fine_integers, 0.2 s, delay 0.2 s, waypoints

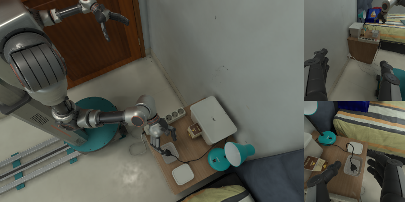R 277 -559 693, -2 -68 -74, -99 -8 10, 65, tips 0 -43 144, 23 41 146, 0 41 146, -23 41 146. L 461 98 789, 18 -89 -42, -98 -14 -12, 126, tips 0 76 145, 23 -74 147, 0 -74 147, -23 -74 147. Base. Camera 140 -690 1590, 22 36 -91, 78 -62 -5
27720,-55887,69261,18744,-16564,6247,6547,0,-4251,14447,2303,4064,14635,0,4066,14612,-2303,4062,14644,46108,9821,78950,16234,-15215,11494,12610,0,7576,14485,2303,-7408,14653,0,-7408,14653,-2303,-7408,14653,0,0,0

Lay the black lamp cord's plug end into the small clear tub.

27496,-53920,71261,18737,-16585,6205,6611,0,-4311,14417,2303,4097,14638,0,4122,14605,-2303,4078,14642,46140,9766,78908,16239,-15222,11493,12610,0,7576,14485,2303,-7410,14652,0,-7410,14652,-2303,-7410,14652,-25,8,-1
